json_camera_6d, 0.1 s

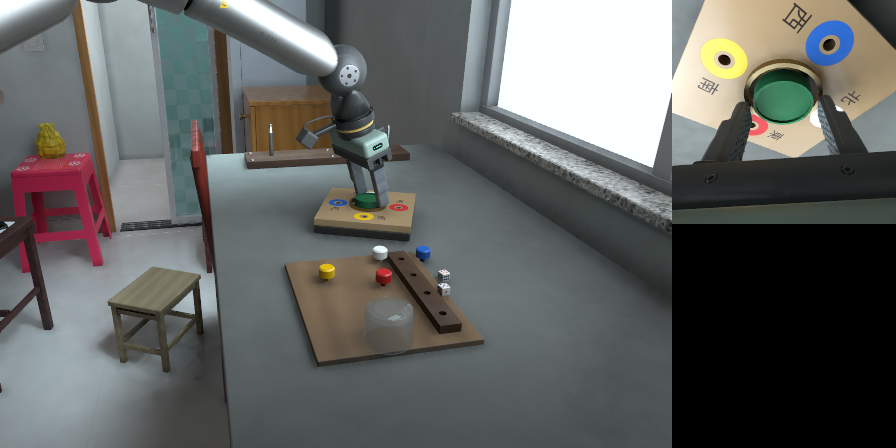R 62 -54 971, 24 82 52, -52 -35 78, 56. Base. Camera 383, 1 -92 -39
{"arm": {"position": [0.062, -0.054, 0.971], "rotation": [-0.820, 0.458, -0.343, -0.521, -0.349, 0.779], "gripper": 0.056}, "base": [0.000, 0.000, 0.000]}

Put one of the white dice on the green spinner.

{"arm": {"position": [0.062, -0.064, 0.966], "rotation": [-0.820, 0.458, -0.343, -0.521, -0.349, 0.779], "gripper": 0.062}, "base": [0.000, 0.000, 0.000]}
